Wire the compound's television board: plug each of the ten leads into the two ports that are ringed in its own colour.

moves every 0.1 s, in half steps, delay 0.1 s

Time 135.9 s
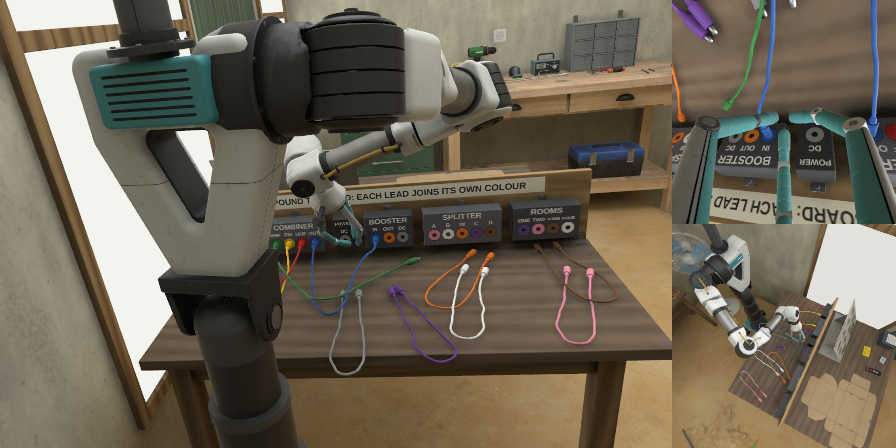C522 R496627528530588538436489576016t500485700i512507700m487507699e552537463

R574500485518550503500
R573504487518550503500
R572508490516550502500
R566512495516546502500
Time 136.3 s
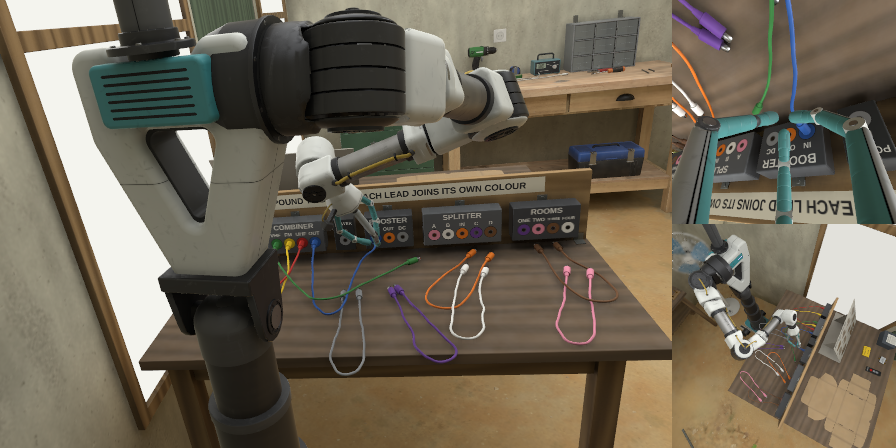C522 R508628526538585537458480589016t500485700i512507700m487507699e557540459

R556516499514540503500e513518481
R542514503512532502500
R529512502508522501500
R516506502504514500500
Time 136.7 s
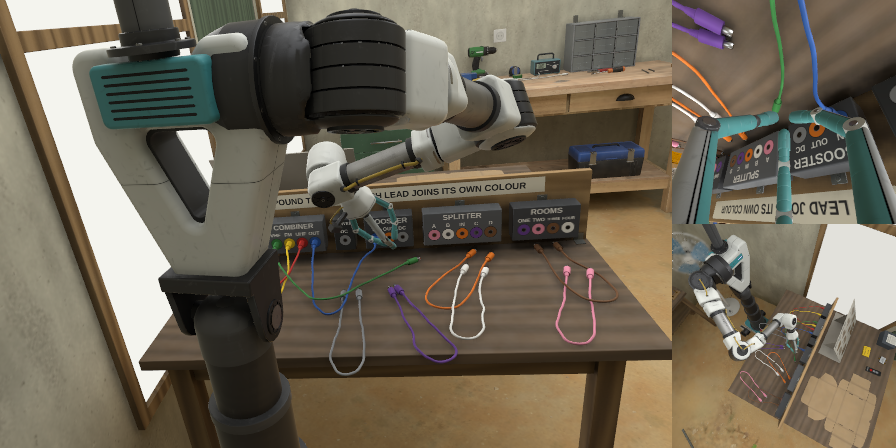C522 R517630525545583534478473594016t500485700i512507700m487507699e559543455

hold
hold
hold
hold
R497518497
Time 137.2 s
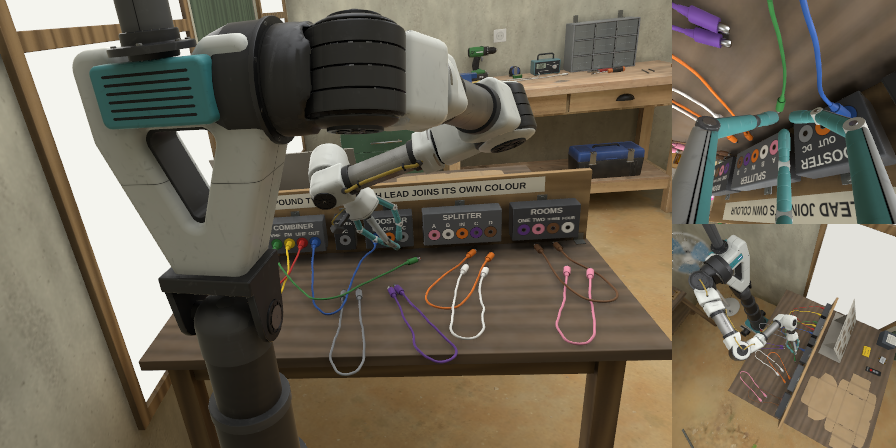C522 R519631526546582533482472594016t500485700i512507700m487507699e559544455

R497540497503500499500
R497566497
R496580499e482538496
R496574499e482534497
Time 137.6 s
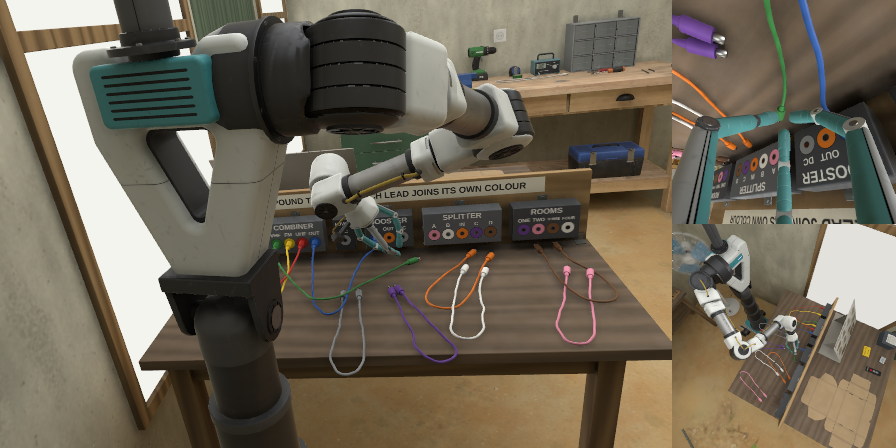C522 R519637526547582534483471594016t500485700i512507700m487507699e558547455

R496560499t500503500i497499500m502499500e485526499
R497540497t500505500i496497500m504497500
Rt500505500i496497500
R498510499t500505500i496497500m504497500
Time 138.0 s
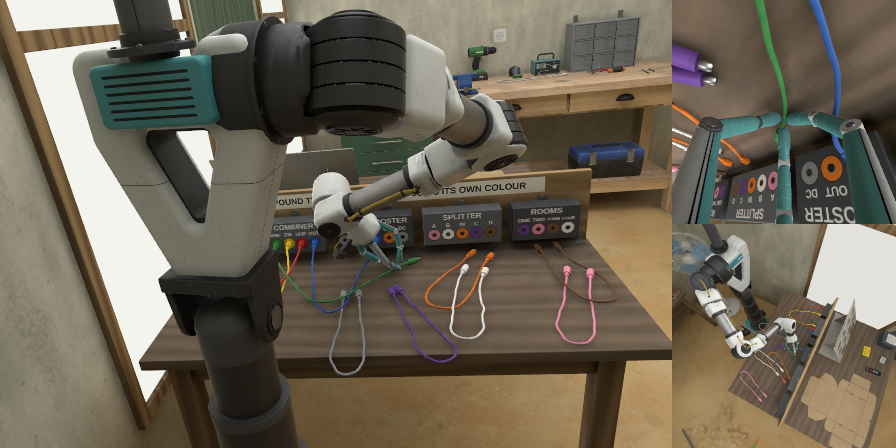C522 R519647525547582534482471594006t500490700i507505699m491505699e555552454

Rt500505500i496497500m504498500
R496502499t500505500i496497500m504498500
R493500495t500505500i496497500m504498500
R481500487t500506500i495496500m505497500
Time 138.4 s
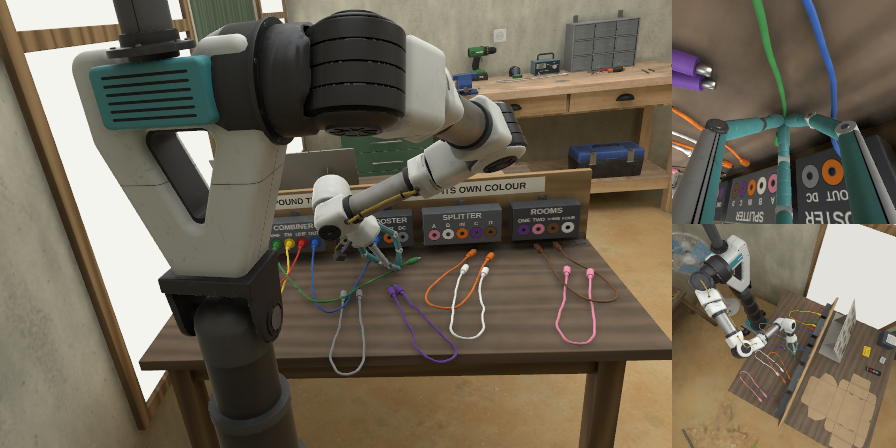C522 R519647525547582534482471594000t500494700i505504701m494503700e555552454

R467498479t500507499i494495499
R461498473t500507499m506496499
R461498473t500500498i499497497m502499498
R471498481t500493498i504499497m497501498
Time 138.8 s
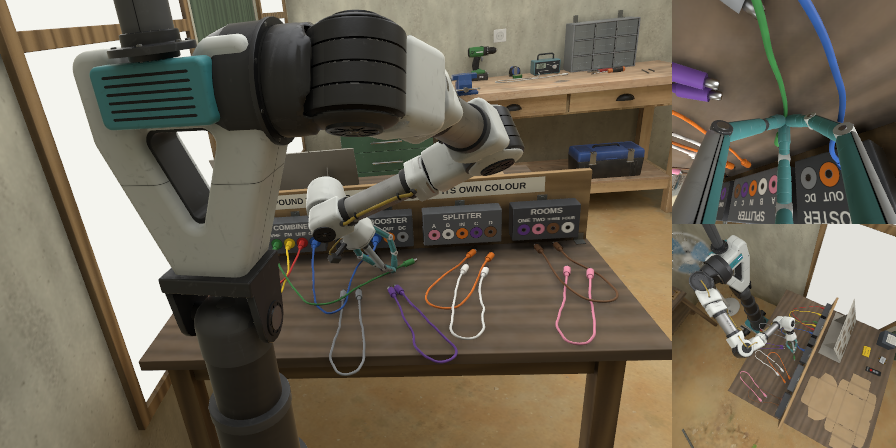C522 R514647522547582534482471594000t500495701i505505702m494504701e553554455

Rt500486497i510502496m492504498
R491496495t500480499i517507498m488507500
R497494497t500482499i518509499m489506500
R501492498495494502500t500485501i514507500
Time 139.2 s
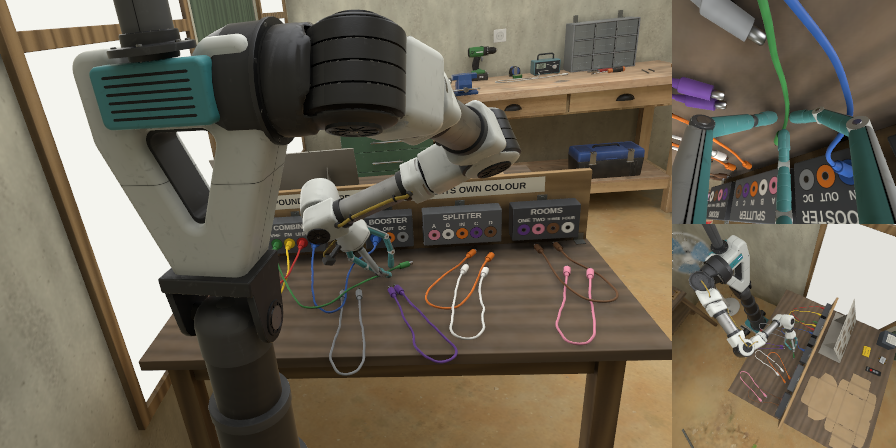C522 R512647521547582534482471594023t500481697i516509698m485509700e553555455

R506488500492486505500i509505501
R513480505488476510500t500498501i500500501m505497499
R520472510484466513500t500507500i490495499m511494497e557446478
R530472517481460516500t500513498i484491497m516491495
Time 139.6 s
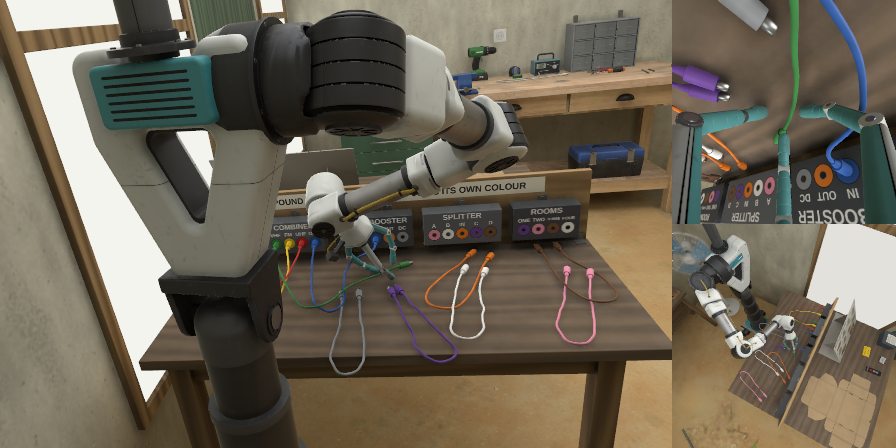C522 R513646521541585534476474594037t500472698i524513698m484509699e556552454

R535478521479456518500m511494496
R540486525476454519500t500498502i504503503m489506503
R540490525476454519500t500495503
R536492524479458518500
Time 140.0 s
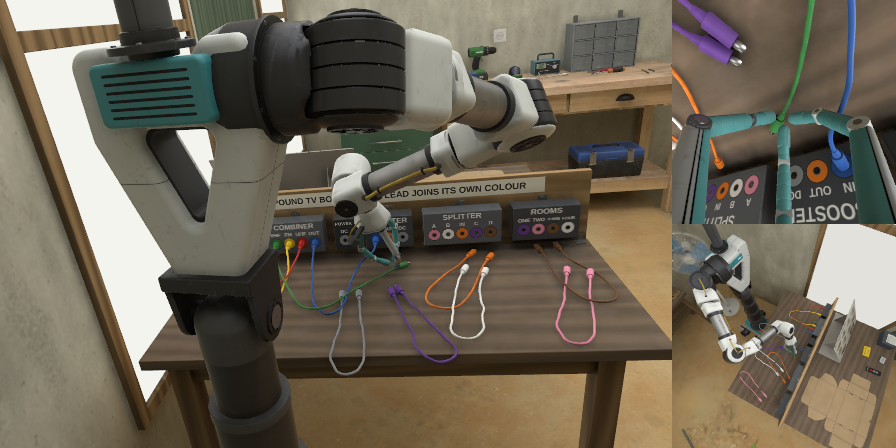C522 R518643524526592531457482588021t500480698i515508698m488506697e565543450

R533494521482464515500
R526494516487472512500m499501500
R517496511490480509500
R510496508493488506500
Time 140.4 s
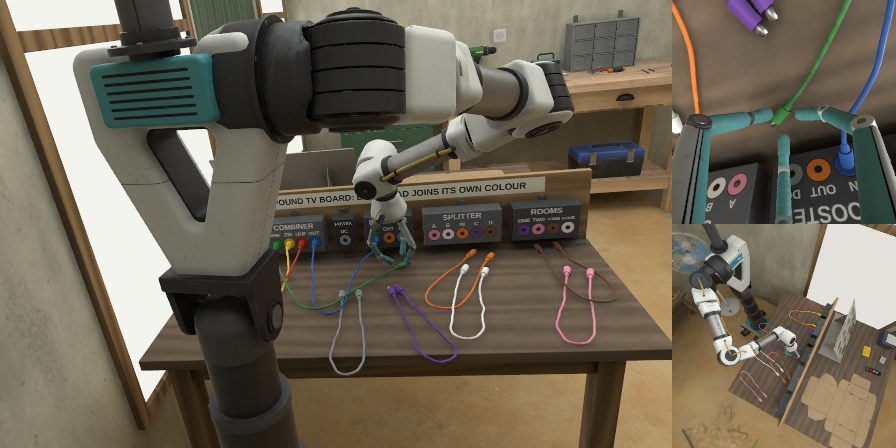C522 R522643527513596526442486580032t500477700i520511700m481511699e570537447

R503496503
hold
hold
hold
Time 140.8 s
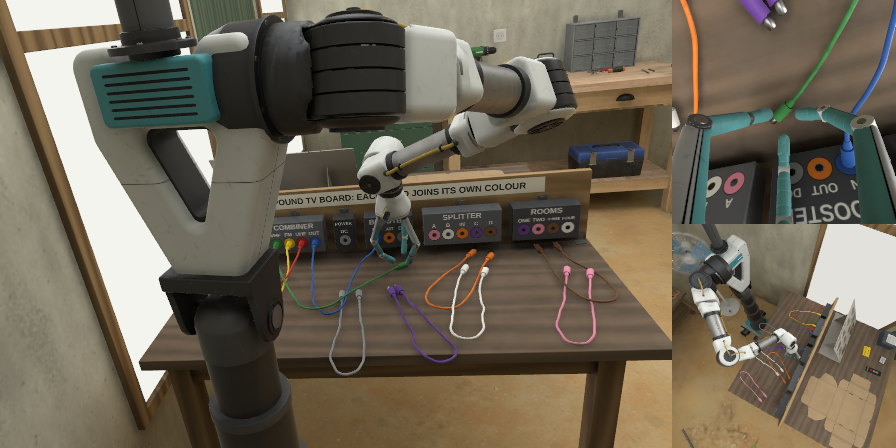C522 R523643528510597524439487578032t500477700i520511700m481511699e570536447

R491506495501496498500
R486516491501494498500
R485524488e494510504
R488526491t500503500i497499500m502499500
R493518495t500505500i495498500m504498500
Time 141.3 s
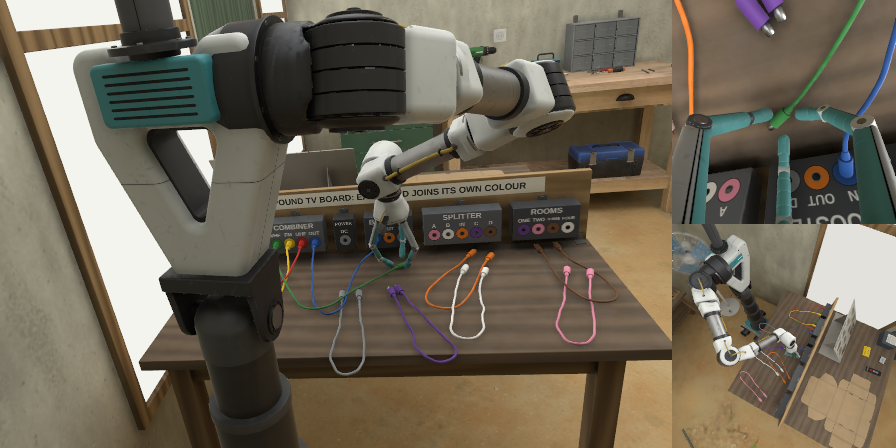C522 R522646527510597524437487577031t500478700i519511700m481511699e570537447

R496510499500498500500t500505500i495497500
R496504499t500505500i495497500m504498500
R498504499t500505500i496497500m504498500
Rt500505500i496497500m504498500
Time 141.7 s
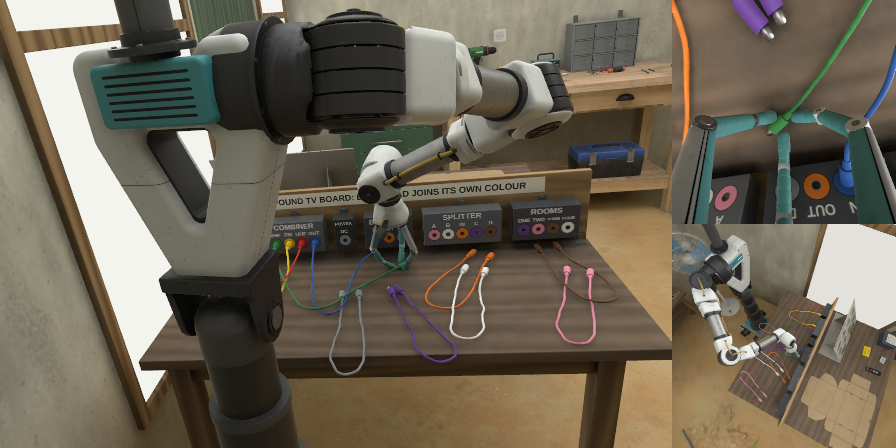C522 R521647527510597524437487576020t500484700i514508700m485509699e569537448

Rt500499500i500499500m504498500
Rt500503499i496497499m503498499
Rt500511496i487492494m511493495
Rt500518493i479487490m519488491
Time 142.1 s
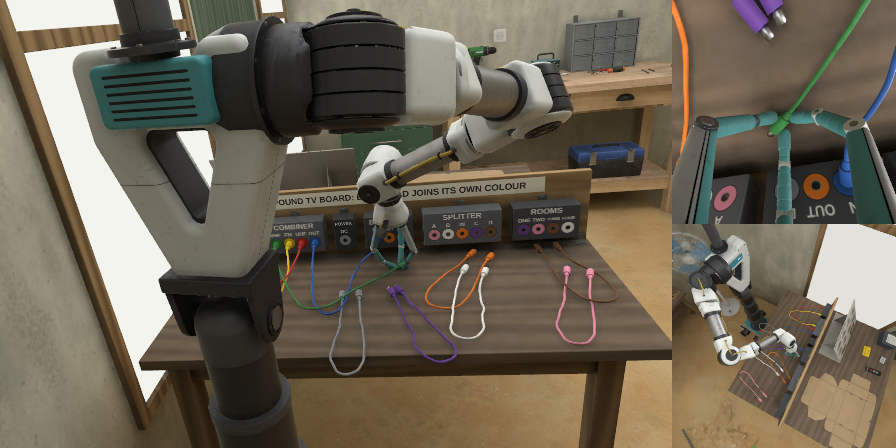C522 R521647527510597524436487576015t500485699i512508699m488508699e569537448

Rt500520492i478485489m520486490
R496502499i481485491m515486493
Rt500518494i482484491m512486494
R496490494m511485494
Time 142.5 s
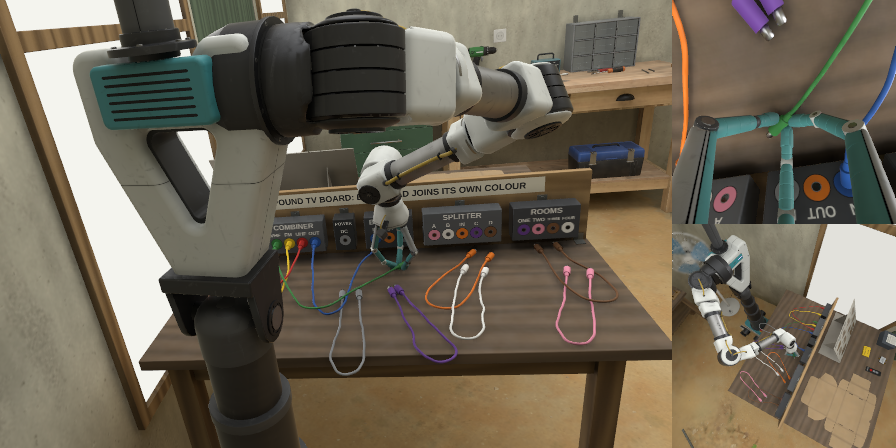C522 R521648527510597524436487576009t500487698i508507698m495507697e569538448

R495474490
R488442487501494498500i484483491m511484494
R476406485501486498500t500513496i492487496m504489498
R463378484500478496500i493487496e520432497
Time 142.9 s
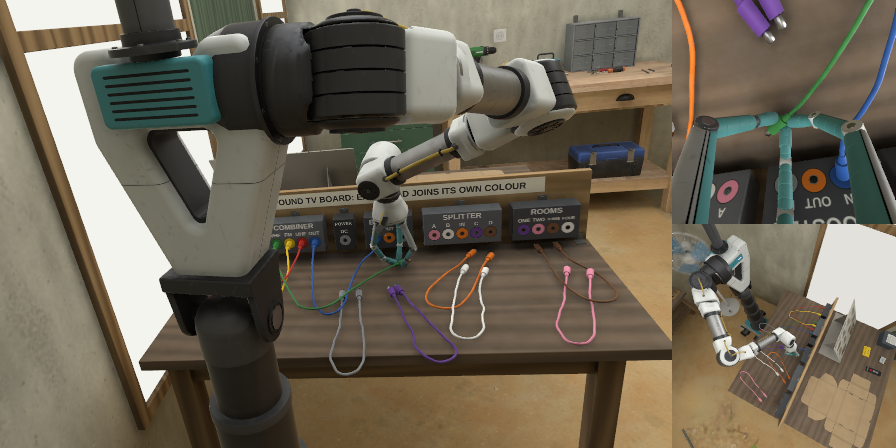C522 R520641526509596525435487574008t500485699i507506698m494506697e571535447

R450364486500472496500t500515495m503490497e513424505
R429376491498470495500t500517494i493487495m503490497e497432520
R401404497498468495500e471450543
R373438504498466495500e447472562
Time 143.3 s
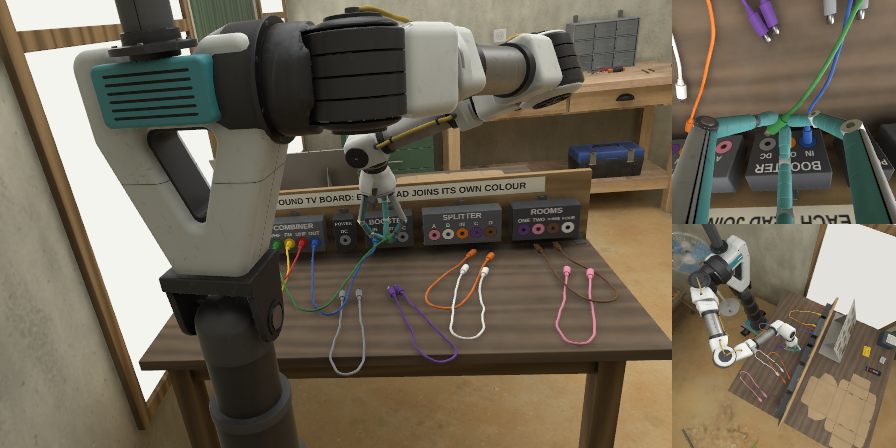C522 R513624524508596526425489565009t500485699i507506698m493505698e572526448

R355466512498466495500e427486575
R347484516498468495500i494486495m502489497e413498581
R344494517500470496500e402504581
R343496516500470496500m501489498e398508575
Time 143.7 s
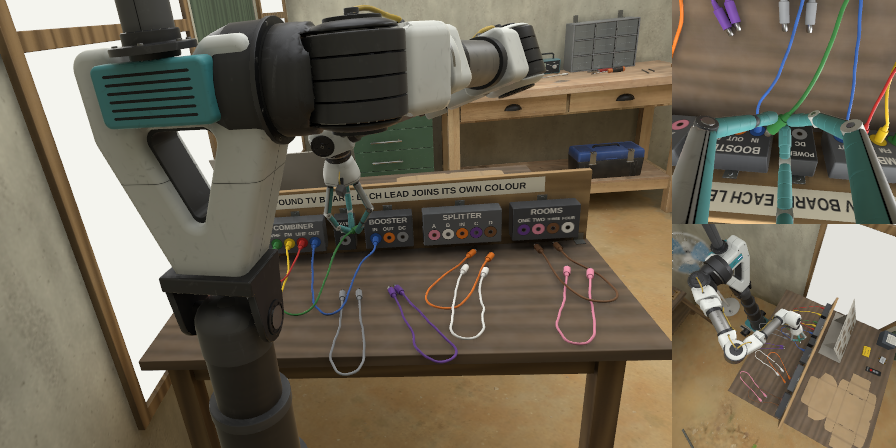C522 R491619526506596526415492551009t500485699i507506698m493505697e562523458

R342498518500470496500e396506568
R342498518499468497500e388504565
R343498516499468497500
R343498516499468497500
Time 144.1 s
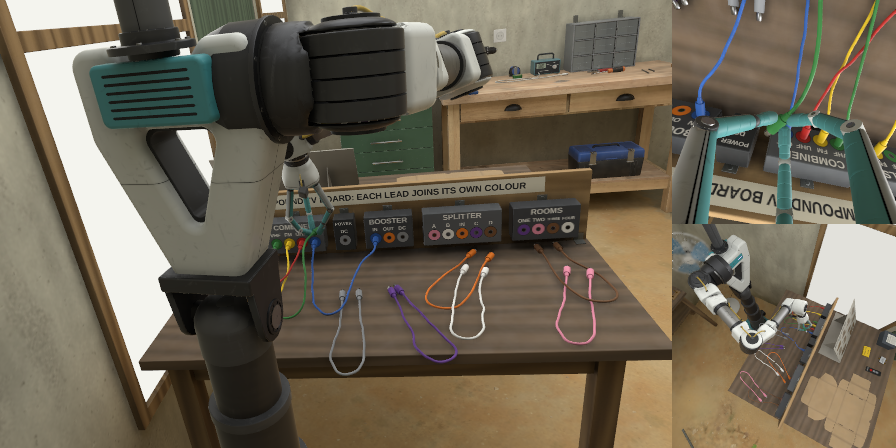C522 R467619529504596526407494537009t500485699i507506698m493505698e545523470

R343496516501470496500
R341498516501470496500
R340498517501470496500e366506534
R344506519500468496500e362508526
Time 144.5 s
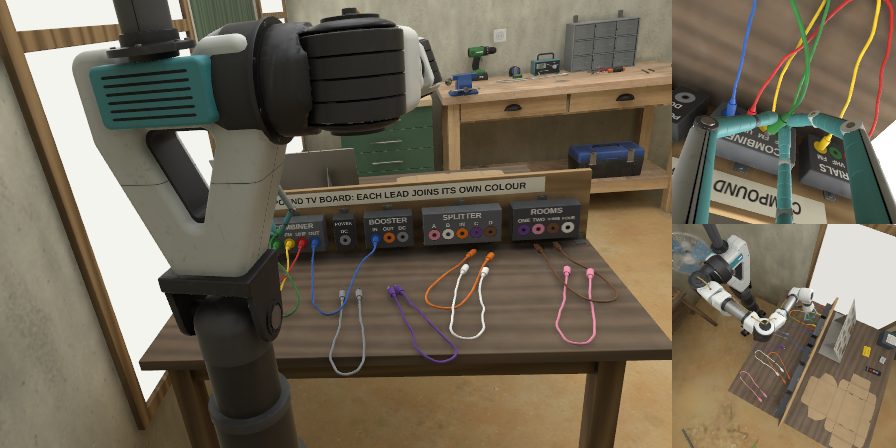C522 R440619533501596526402496519009t500485699i507506698m493505698e521525480

R347516520500468496500e357514517
R364540522500468496500e370530505
R391566524499470497500e386544496
R422578527501474498500t500518493i494486495m502489497
